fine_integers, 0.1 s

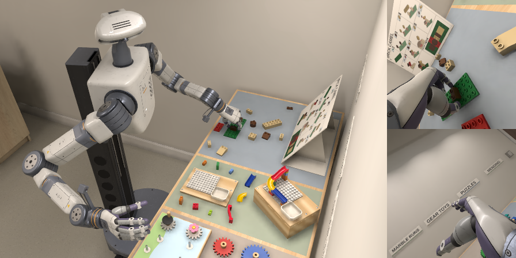R 253 -555 328, 93 35 9, 30 -87 39, 96, tips 15 -12 123, 21 106 124, 4 106 125, -13 107 122, -28 104 102. L 474 225 27, 11 33 -94, -96 29 -1, 24, tips 14 -20 124, 15 -74 125, 7 -43 71, -10 -42 60, -22 -40 55. Base. Camera 529 -1186 1206, -14 75 -64, 99 15 -4
25336,-55524,32776,19522,7854,22944,9600,1494,-1202,12307,2112,10564,12424,394,10632,12533,-1255,10667,12163,-2814,10436,10223,47431,22492,2713,-16887,22771,2965,2368,1446,-1989,12408,1518,-7392,12507,666,-4321,7072,-979,-4214,6034,-2177,-3955,5510,0,0,0

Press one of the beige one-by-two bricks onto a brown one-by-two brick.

25337,-55522,32768,19520,7853,22944,9600,1492,-1200,12307,2113,10562,12425,393,10631,12533,-1256,10666,12164,-2815,10434,10224,47537,22790,4013,-16783,22839,2946,2775,1547,-1703,12408,1520,-7638,12506,666,-4321,7372,-982,-3962,6367,-2096,-3886,5837,1,-4,3
